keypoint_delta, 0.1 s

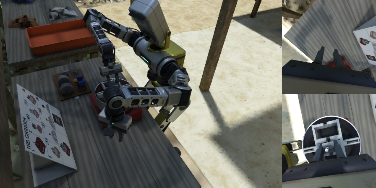R -118 794 919, 19 91 -38, -89 0 -45, 32. L -72 710 525, 0 100 0, -92 0 40, 30. Base. Camera 990, 2 68 74, 100 -3 0

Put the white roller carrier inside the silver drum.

R500519500490500495510500505 L500500500 B500500500
